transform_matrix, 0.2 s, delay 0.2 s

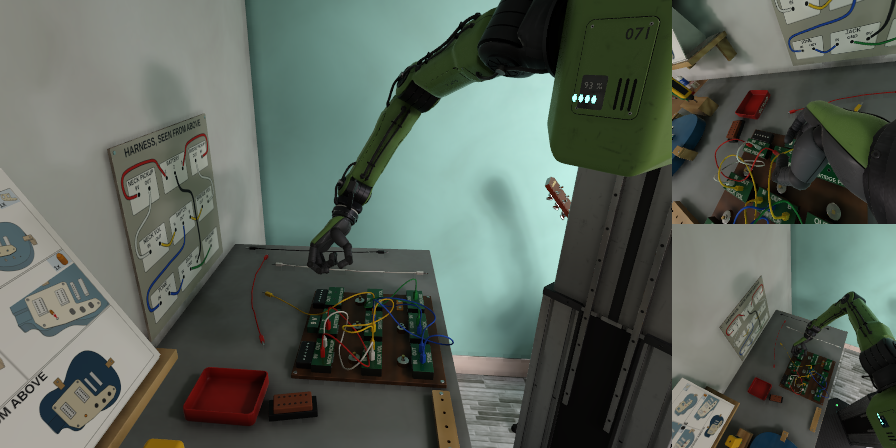R 228 -455 938, 19 76 -62, 83 -46 -31, 10, tips 17 29 106, 18 65 108, 7 44 74, -10 40 66. Base. Camera 689 270 1412, -50 -78 -38, -84 55 -2
matrix: 0.524 0.831 0.189 0.228 0.453 -0.459 0.764 -0.455 0.722 -0.315 -0.616 0.938; gripper: 0.010; thumb: 0.017 0.029 0.106; index: 0.018 0.065 0.108; middle: 0.007 0.044 0.074; ring: -0.010 0.040 0.066
base: 0.000 0.000 0.000

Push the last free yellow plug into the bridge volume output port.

matrix: 0.375 0.915 0.150 0.239 0.656 -0.377 0.654 -0.481 0.655 -0.147 -0.742 0.937; thumb: 0.017 0.029 0.107; middle: 0.007 0.044 0.073; ring: -0.010 0.041 0.066
